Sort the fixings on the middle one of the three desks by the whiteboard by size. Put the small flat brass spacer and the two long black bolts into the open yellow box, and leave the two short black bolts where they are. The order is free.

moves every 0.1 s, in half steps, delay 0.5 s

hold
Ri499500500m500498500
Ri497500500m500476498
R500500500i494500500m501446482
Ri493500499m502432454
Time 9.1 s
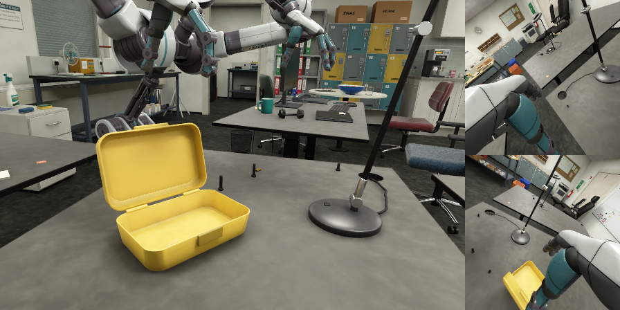C517 R473500403501600500591500458119t521486652i530630654m506630655e368397476 L559496508500600500409500542119t522514652i530370654m506370654e575458627

Rm502450448
Rm502477461
hold
Rm501498492
Ri499499500m500500494
R503506505t500503501i499496500
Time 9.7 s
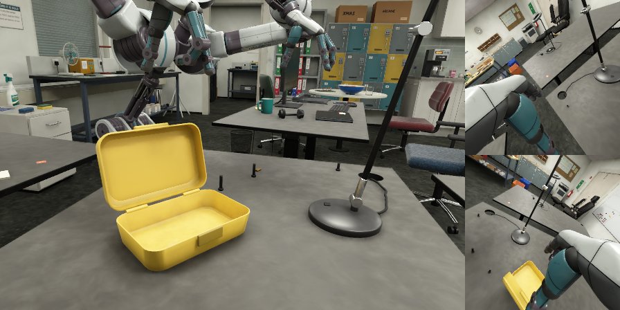C517 R473500403501600500591500458087t521486652i523626654m507560614e368397476 L559496508500600500409500542119t522514652i530370654m506370654e575458627

R511514512500498500500t500507501i499493500m500500498
R523530527t500510501i500493499
R536548543500496500500t500511501i500493499
R545560555500494500500t500510500i500493499
R550568559500494500500t500511500i500492500
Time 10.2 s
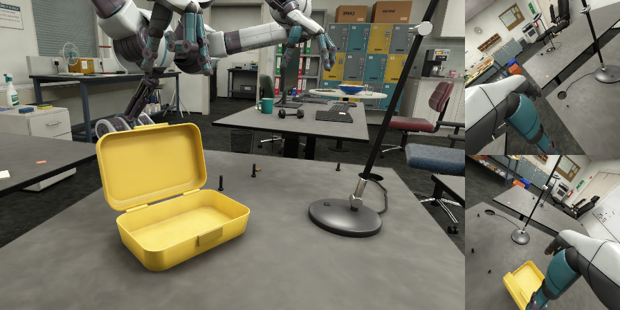C517 R473501404501600501591500458081t521487652i521621655m508555593e369397476 L559496508500600500409500542119t522514652i530370654m506370654e575458627

R553570561500494500500t500511500i500490497
R553570563500494500500t500510499i501489491
R553568563500494500500t500510494i502489486
R551568563500494498500t502511487i503491484
R551568561500494498500t502511482i502491489
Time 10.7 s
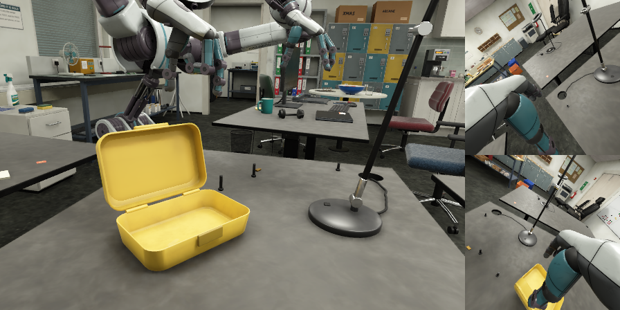C517 R483514415500600500592500462059t522503653i521609655m509554593e380394473 L559496508500600500409500542119t522514652i530370654m506370654e575458627

R551570561500494500500t502507485i502491494e587510476
R551570561500494500500t501507491i501497498e578522468
R554576567501494498500t500508497i500497500
R552574565501494498500t500501501e572542457
R551570561501494498500t500502501i501493498m500500498e561550456
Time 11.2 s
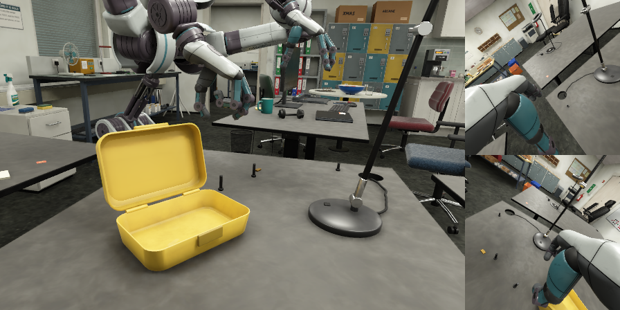C517 R497532432500600500594500467032t524520642i524592637m509554593e404392469 L559496508500600500409501542119t522514652i530370654m506370654e575458627

R548568558500494500500t500500499i500499500m499500500e549560448
R544566553500494498500t500505499i500499500m500500501e537570441
R533556539t501507497i501495499m500500499e519568446
R518540522501498498500t501513496i502487495m501499496e499558455
R506522509t499500500i500501500m500501500e488538470
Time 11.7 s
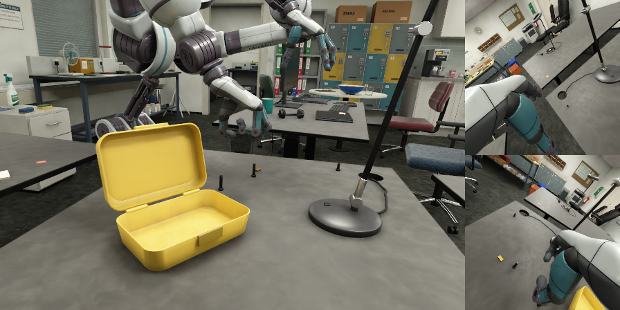C517 R511551449500600500596500471022t524527634i525585635m509554593e425400460 L559496508500600500409501542119t522514652i530370654m506370654e575458627

Rt499497502m500500502e488518486
R500500500
Rm500500501
hold
R502506500t500503500i500497501
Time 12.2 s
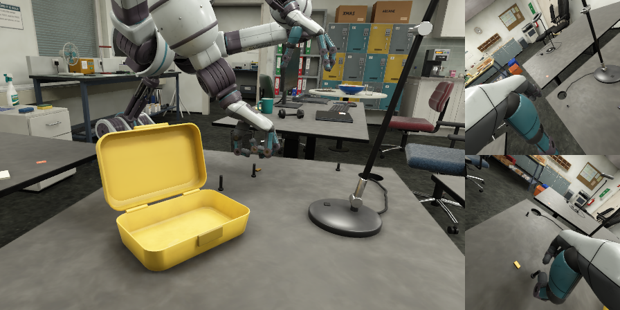C517 R518564458499600500597501474007t525538631i527576632m509554590e432415449 L559496508500600500409500542119t522514652i530370654m506370654e575458627

R502518500t500503499i500498500
R502532500t501510497i501491497m500500497
R501546498500498500500t500502500i500498500m499500500
R501548498t500502499i500497499m500500499
R502540500t501507497i502492497m500500498
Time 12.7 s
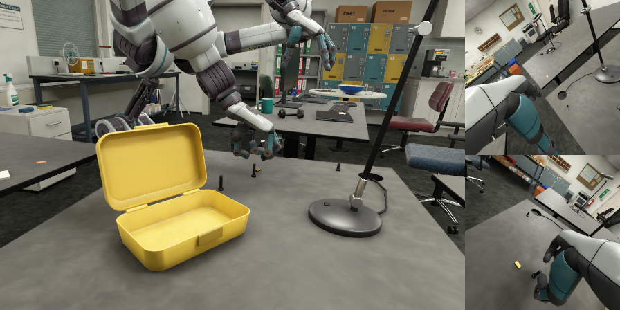C517 R518565458500600500597500474016t524532633i526584635m509554593e431416448 L559496508500600500409500542119t522514652i530370654m506370654e575458627

R502526500t500499501i500501501m500500501
R500514500t500501500i500498500m500500501
R500508500t499495503i498506503m500500502
Ri499503501m500500501
Rt500495502
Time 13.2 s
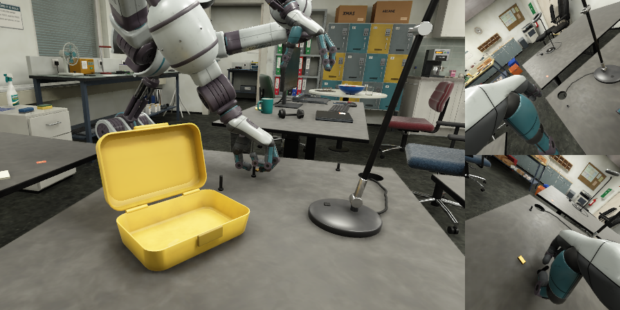C517 R518575458500600500597500475006t524539632i527577633m508554591e433426442 L559496508500600500409500542119t522514652i530370654m506370654e575458627

Rt500495503
R498504500t500495503
R500500500t500499501
hold
Rt500501499
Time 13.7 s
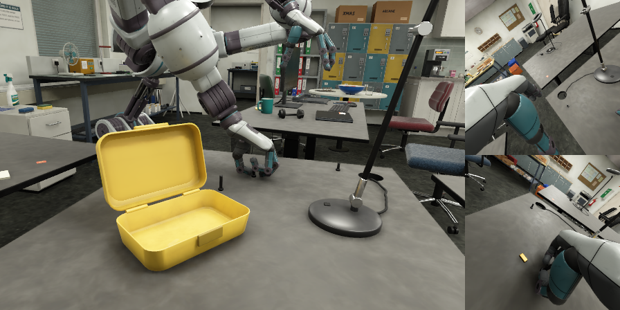C517 R519577458500600500597500475007t524540631i526579635m508554593e433429440 L559496508500600500409500542119t522514652i530370654m506370654e575458627

hold
hold
Rt500501500
R498502500
R500506500
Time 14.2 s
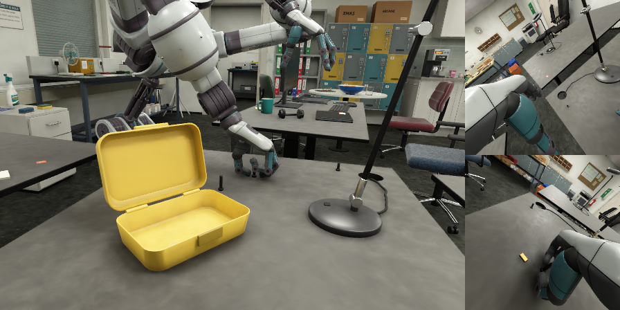C517 R519577458500600500597500475011t524536633i526580635m508554593e433429440 L559496508500600500409500542119t522514652i530370654m506370654e575458627

R500510500
R500500500
hold
R500500500i500501501
hold
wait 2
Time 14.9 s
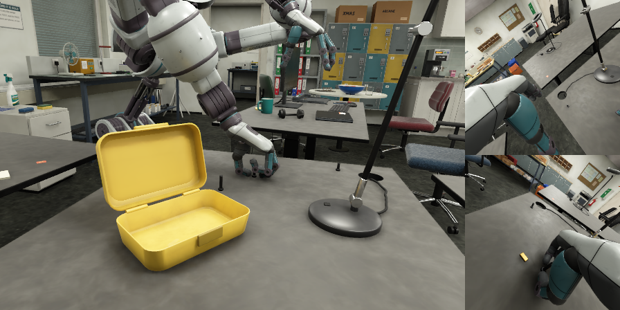C517 R519578458500600500597500475010t524537633i526579635m508554593e433429440 L559496508500600500409500542119t522514652i530370654m506370654e575458627

Rt500501500i500499500
Rt500504500i500495500
hold
Rt500504500i501495500
Ri501495500
Rt500502500i501495500
Rt500503500i500495500
Rt500499500i499500500
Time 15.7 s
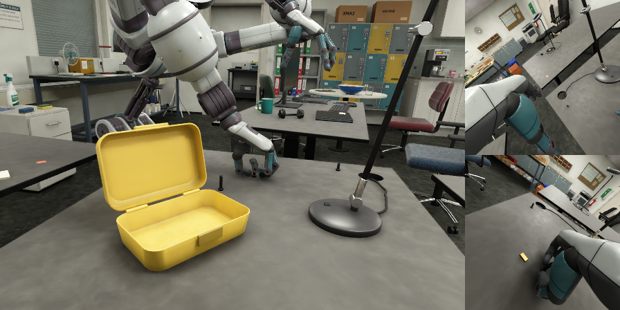C517 R519578458500600500597500475006t524539633i526577635m508554593e433429440 L559496508500600500409500542119t522514652i530370654m506370654e575458627

Rt500501499i500499499m500500499
R500502500t500502498i500498498m500499496
R500502500
R500502500t500503499i500497499m500500496
R500502500m500500496
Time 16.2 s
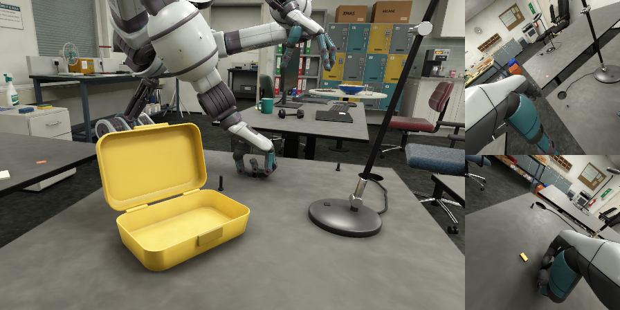C517 R519577458500600500597500475000t524542634i527571635m508554593e433429440 L559496508500600500409500542119t522514652i530370654m506370654e575458627

R500504500m500500496
Rm500500496
R500502500m500500496
hold
Rm500501497
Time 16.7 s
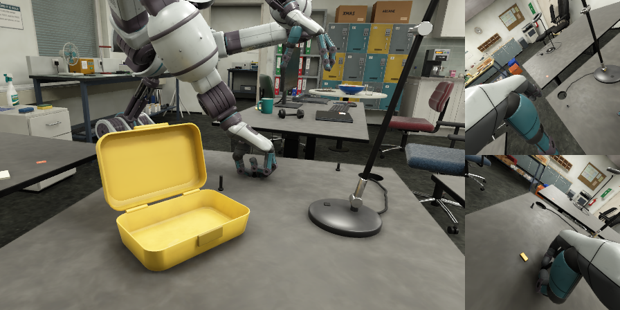C517 R519578458500600500597500475000t524542633i527571635m508554588e433429440 L559496508500600500409500542119t522514652i530370654m506370654e575458627

hold
hold
R500496500
R500488500
R500482500
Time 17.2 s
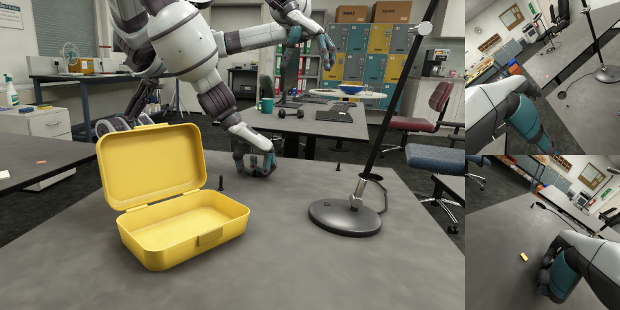C517 R519578458500600500597500475000t524542633i527571635m508554582e433429440 L559496508500600500409500542119t522514652i530370654m506370654e575458627

R500478500
R500478500t500502500i500498500m500500502
R500480500m500500503
R500488500
Rt500503499i500497499m500500502
hold
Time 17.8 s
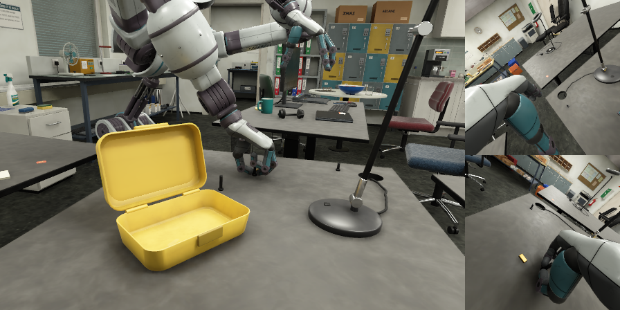C517 R518575458500600500597500475000t524543633i527571635m508555581e432426441 L559496508500600500409500542119t522514652i530370654m506370654e575458627

hold
R497496486502496500500
R494490468502492500500
R490482443500484500500
R486474421500476500500
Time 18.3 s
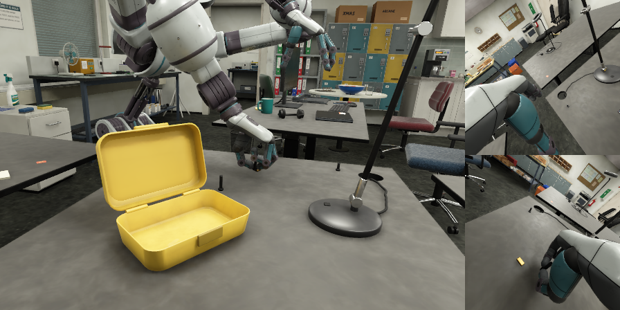C517 R519571458500600500597500475000t524543634i527571636m508555584e431424443 L559496508500600500409500542119t522514652i530370654m506370654e575458627

R482470405500472500500
R481470400500470500500
R478472398500470500500t501503499i501497498
R474474399500470500500i501496498e453526485
R470478398500468502500t501504499m500500499e456536482
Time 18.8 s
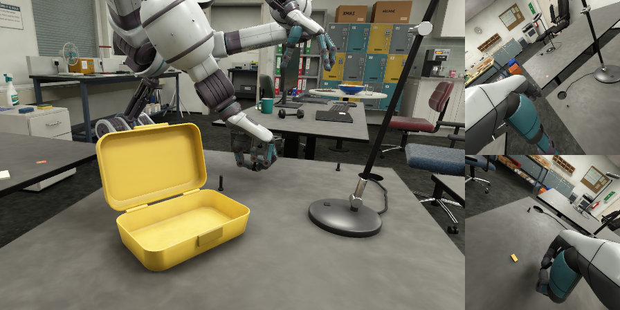C517 R517569449500600500599500484000t524543634i527571636m508555584e423423442 L559496508500600500409500542119t522514652i530370654m506370654e575458627

R466482399500468502500m500500498e464542480
R463486402500470500500t500504498m500500497
R459488403500470500500
R452496407500468502500
R448500408500468502500
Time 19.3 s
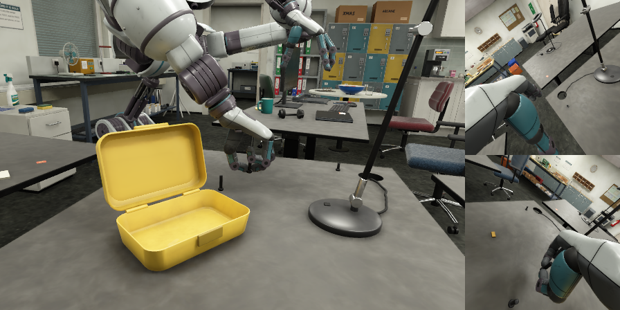C517 R511561422501600500599499513000t524543634i527570636m508555584e409428439 L559496508500600500409500542119t522514652i530370654m506370654e575458627

R444506411500470502500
R443508413500470500500
R444512419500470500500
R450516426499474502500
R469520450499480502500
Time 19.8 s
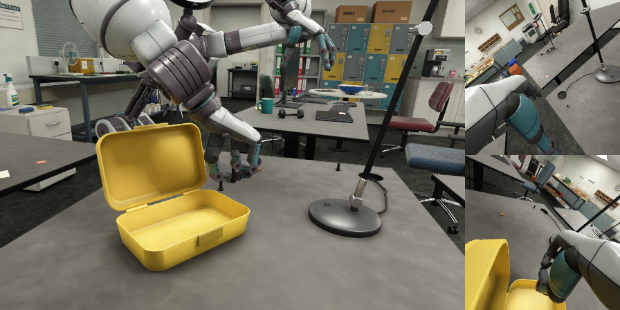C517 R499559396500600501591500542000t524543634i527570636m508555581e403442433 L559496508500600500409501542119t522514652i530370654m506370654e575458627

R487518474500488500500
R496512491
R500504498499498502500
Rt500503499i500497498m500500502
hold
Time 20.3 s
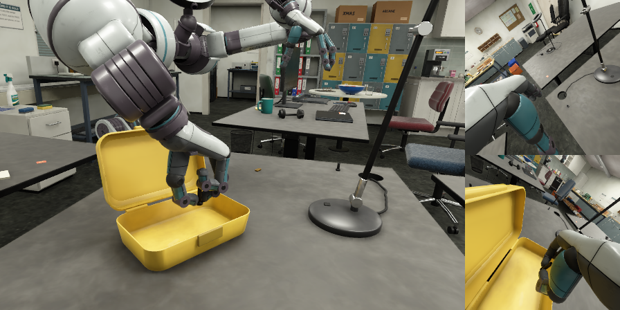C517 R484561374500600501577500564000t524543634i527570636m508555581e407456429 L559496508501600500409501542119t522514652i530370654m506370654e575458627

R500502500m500500503
R498510500500502500500t501503499
R495522503
R495538503
R498546500
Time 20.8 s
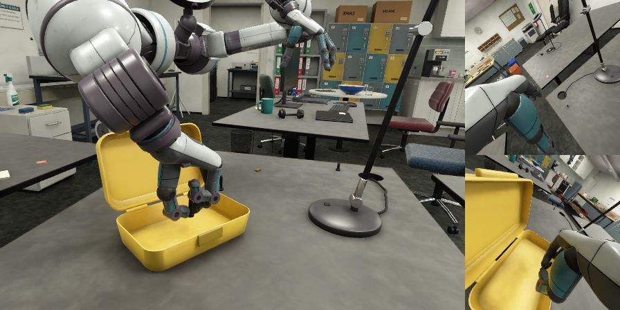C517 R483563372499600500574500567000t524543634i527570636m508555582e409457428 L559496508500600500409500542119t522514652i530370654m506370654e575458627

R500544500
R500536502500500498500
R499524502
R500514500
R500506500
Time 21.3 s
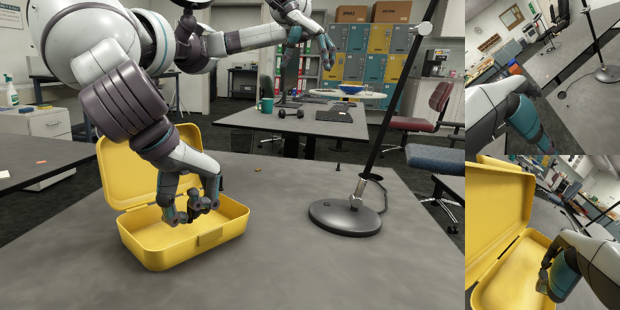C517 R482569372499600500574500567000t524543634i527570636m508555584e410460427 L559496508500600500409501542119t522514652i530370654m506370654e575458627

R500504500
hold
R500502498
Ri501496499
R500502500t500504498m500500499
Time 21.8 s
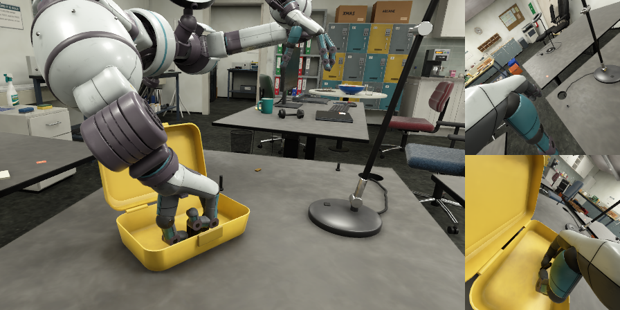C517 R482576372500600500574500567000t524543634i527570635m508555584e411464427 L559496508500600500409501542119t522514652i530370654m506370654e575458627

Rm500500498
Rm500500497
Rt500503499m500500498
R500500500t500501500i500499500m500500501
R500498500t500499500i500501500m500500502
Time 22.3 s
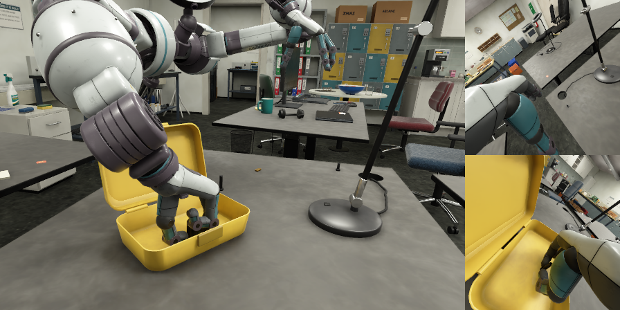C517 R482576372500600500574500567000t524543634i527570636m508555584e411464427 L559496508500600500409500542119t522514652i530370654m506370654e575458627

hold
R500498500t500498500i500502500
Rt500497500i499505500m500500503
Rt500494500i499508500m500500506
Rm500500507
Rt500497500m500500506
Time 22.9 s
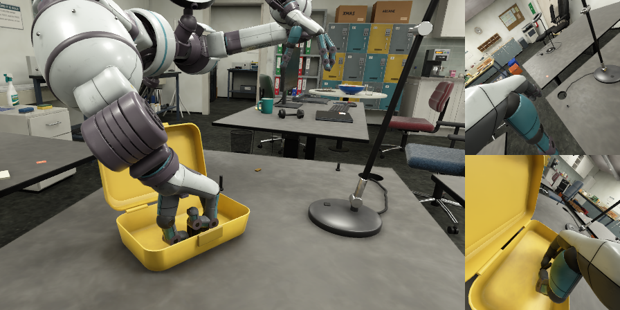C517 R482576372500600500574500567000t524542634i527571636m508555583e411463427 L559496508500600500409500542119t522514652i530370654m506370654e575458627

R500498500t500501500i499500500
R500486500t500498499i499503499
R500470500t500496499i499505499m500500501
R501444506498506500500
R505424511498512500500t500497500
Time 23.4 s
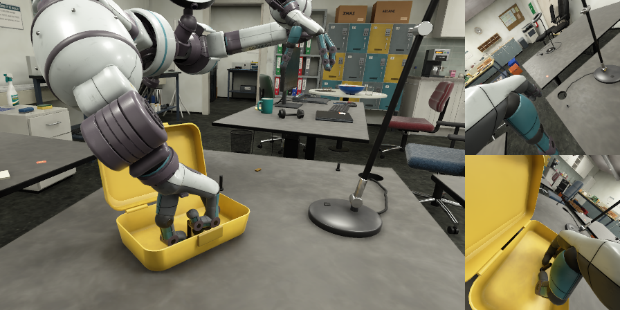C517 R482576372500600500574500567010t524537634i527579636m508554590e411463427 L559496508500600500409500542119t522514652i530370654m506370654e575458627

R519430532500520498500
R532456554500526500500e470438520
R542474568500530502500e484430525
R551480578500534500500e488430526
R554486590502538500500
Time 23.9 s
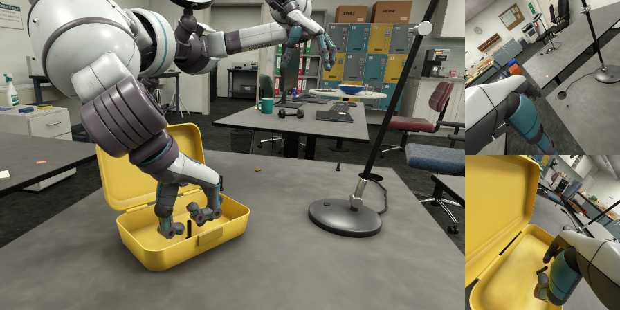C517 R483568373500600499576500564016t524533633i526584635m508554593e405456429 L559496508500600500409500542119t522514652i530370654m506370654e575458627

R555486595502538500500
R554490598500536498500
R552496598500536498500
R548502599500538500500
R546504600500538500500
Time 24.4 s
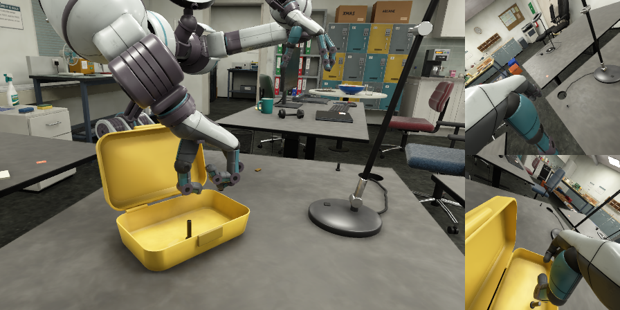C517 R493558390500600499591500541016t524532633i525584635m508554593e401438435 L559496508500600500409500542119t522514652i530370654m506370654e575458627

R540508601500536498500
R537512604500536498500
R531516606500536498500
R527520607500538500500
R525524607500538500500
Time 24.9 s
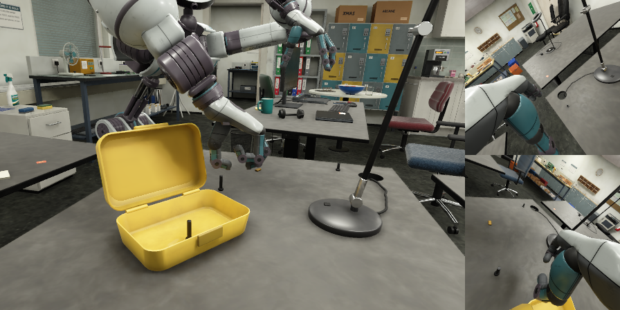C517 R507556416499600499600501506016t524532633i525584635m508554593e410420444 L559496508500600500409500542119t522514652i530370654m506370654e575458627

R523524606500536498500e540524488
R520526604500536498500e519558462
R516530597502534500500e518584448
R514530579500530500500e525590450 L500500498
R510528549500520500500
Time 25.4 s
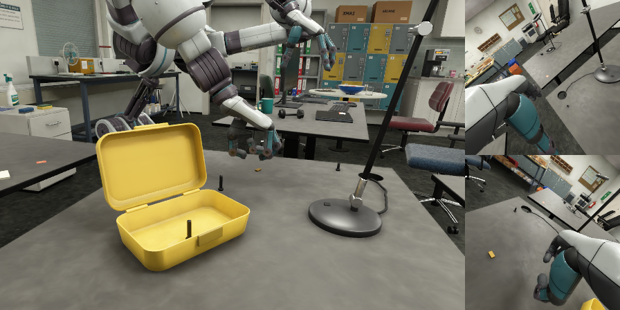C517 R516559445499600499596501471016t524532633i525584635m508554593e427412450 L559496508500600500409500542119t522514652i530370654m506370654e575458627

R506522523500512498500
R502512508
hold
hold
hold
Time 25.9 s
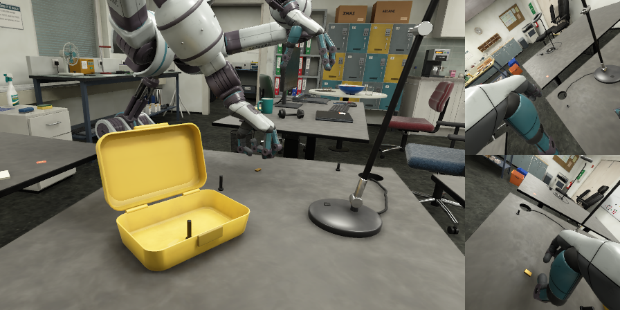C517 R520567470499600500582501443016t524532633i525584635m508554593e435430440 L559496508500600500409500542119t522514652i530370654m506370654e575458627

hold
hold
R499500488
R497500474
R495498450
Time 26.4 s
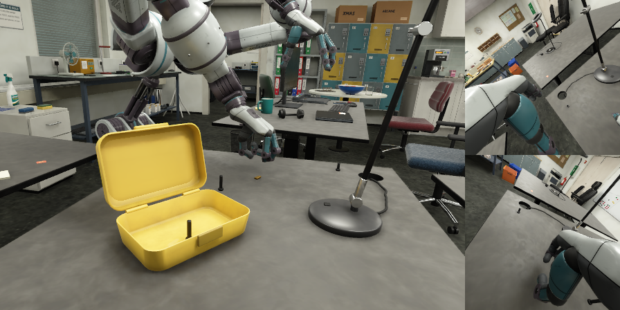C517 R521569471500600499580500440016t524532633i525584635m508554593e436432439 L559496508500600500409500542119t522514652i530370654m506370654e575458627

R494498429502502500500e458494496
R493498417e456490499
R494498421
R493500442
R497500464
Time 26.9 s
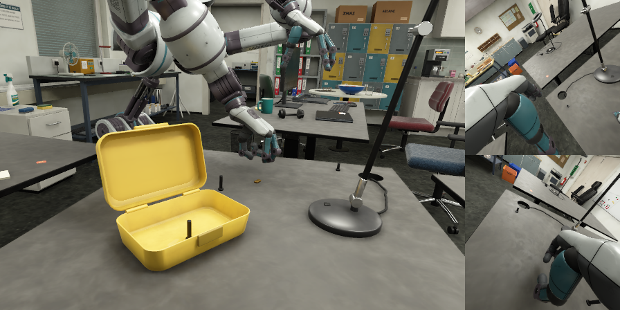C517 R520569467500600499580500440017t524532633i525584635m508554593e432432438 L559496508500600500409500542119t522514652i530370654m506370654e575458627

R498500482
hold
hold
hold
R502502501t500501500i500499500
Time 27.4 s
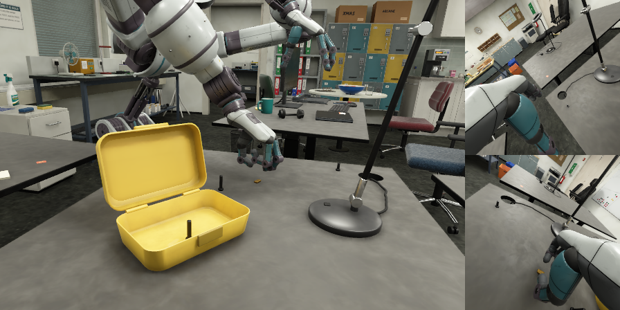C517 R519569449500600501580500440016t524532633i525584635m508554593e423431438 L559496508500600500409500542119t522514652i530370654m506370654e575458627

R502512501500502500500t500504500i500496500
R504524501500504500500t500502500i500498500m500500499 L500500500
R504534499t500500501m500500501
R504536499500502500500t500502500i500498500m500500501
R504528501500502500500t500500499m500500499
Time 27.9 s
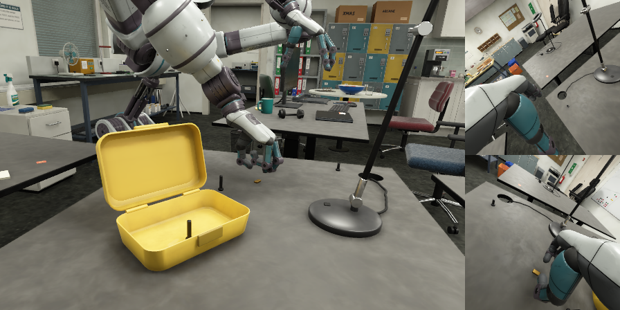C517 R519569448500600500580500440016t524532633i525584635m508554593e423431438 L559496508500600500409500542119t522514652i530370654m506370654e575458627

R502518501500502500500t500500499i500499500m500500499
Rt500499500
R500504500t500502500i500498499m500500499
Rt500503499i500497499m500500496
hold
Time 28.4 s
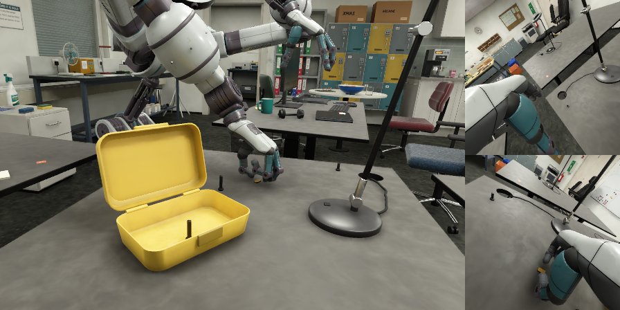C517 R520577448500600500578501437012t524535633i526580635m508554593e427438435 L559496508500600500409500542119t522514652i530370654m506370654e575458627

Rt500502500i500498500m500500496
Rt500500501i499502501m500500503
Ri499503502m500500505
Ri499504502
Rt500501500i500500501
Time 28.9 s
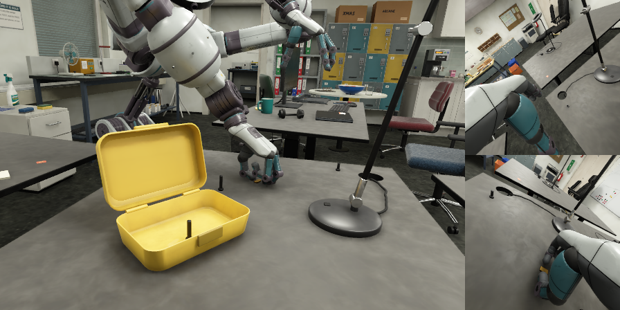C517 R520578448500600500578500437009t524537632i526578634m509554589e427439434 L559496508500600500409500542119t522514652i530370654m506370654e575458627

Rt500505500i500496501
hold
Ri500496500
Rt500503500i500496500
Ri500496500
Rt500503500i500496501
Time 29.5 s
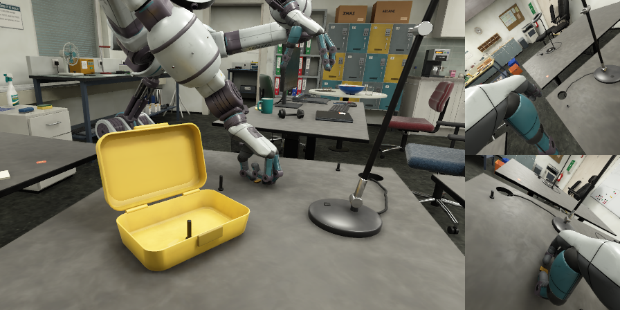C517 R520578448500600500578500437007t524538633i526578635m509554593e427439434 L559496508500600500409500542119t522514652i530370654m506370654e575458627

Rt500503500i500496501
Rt500499500i500501500
Rt500501499i500499499m500500498
Rt501502498i501498498m500499496
Rt501503498
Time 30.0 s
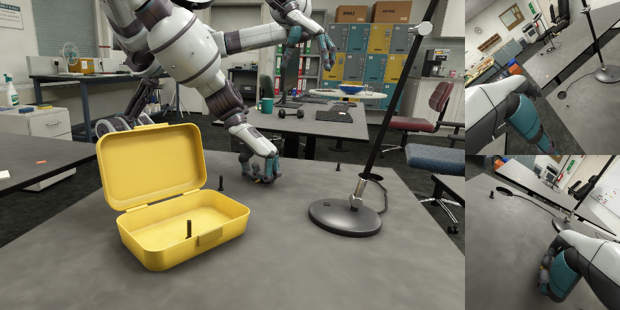C517 R520578448500600500578500437000t524543633i527572635m509554593e427439434 L559496508500600500409500542119t522514652i530370654m506370654e575458627

Rm500500496
Rm500500496
Rt500502500m500500496
R500500500m500500496
R500494500m500500496
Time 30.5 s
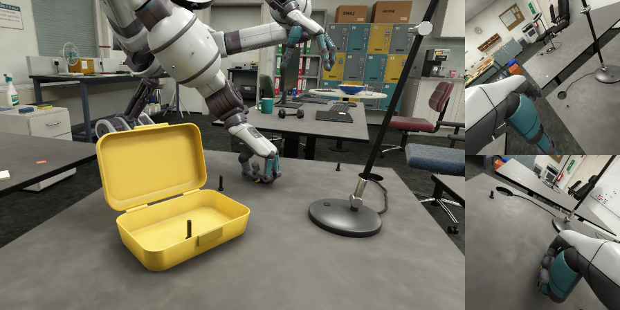C517 R520578448500600500578500437000t524544632i528571634m509554590e427439434 L559496508500600500409500542119t522514652i530370654m506370654e575458627

R500488500
R500482500i500497499m500501497
R500478500
R500476500t500503499
R500480500
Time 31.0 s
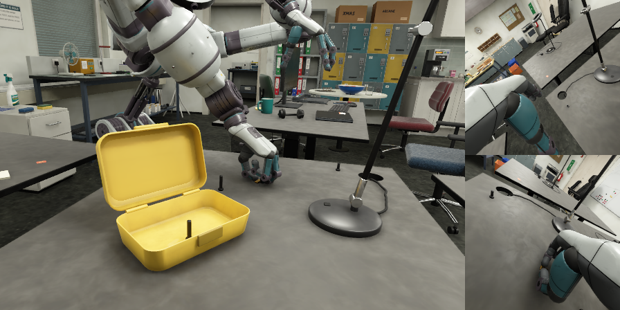C517 R520577448500600500578500437000t524544633i528571634m509554584e427439434 L559496508500600500409500542119t522514652i530370654m506370654e575458627

R500488500
hold
hold
hold
R498496490500496500500
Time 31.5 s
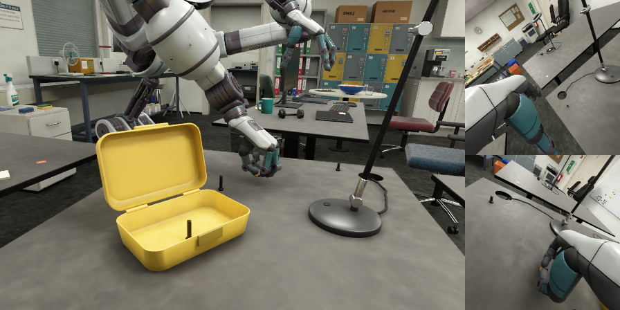C517 R520572448500600500578500437000t524544633i527570635m509555581e425435436 L559496508500600500409500542119t522514652i530370654m506370654e575458627

R494492477500490502500
R489484457503482503500e488462518
R485478442503474505500
R482474430503468505500
R481472426504466507500
R481472424504466507500
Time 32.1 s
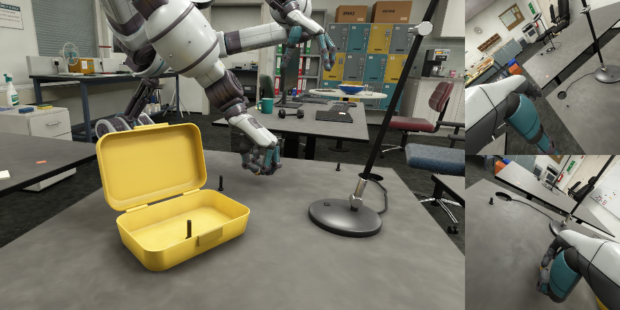C517 R520571446499600500579501439000t524544633i527570635m509555581e423433437 L559496508500600500409500542119t522514652i530370654m506370654e575459627

R481472424502466508500
R477478427502464508500
R474480428502464508500
R468484432502466508500e520500505
R464488433502466508500e493516487
